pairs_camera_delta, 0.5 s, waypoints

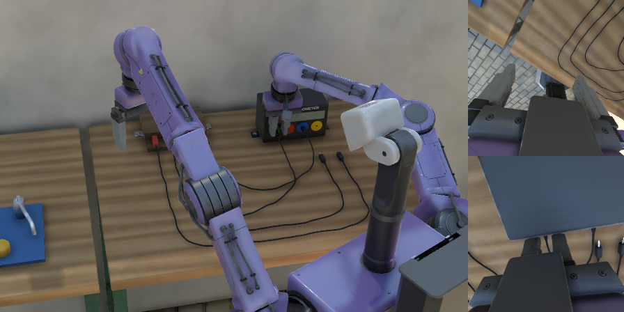R 119 -71 2084, -6 69 72, 97 -12 20, 22. L -194 -44 1652, -3 81 59, 80 -34 50, 94. Base. Camera 1227, 3 -81 -59

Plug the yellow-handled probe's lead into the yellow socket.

R: position x=+122 y=+24 z=-55 rotation rx=+0.0 ry=-0.4 rz=-0.1 | L: position x=+0 y=+0 z=+0 | base forward=+0 left=+0 turn_left=+0.0
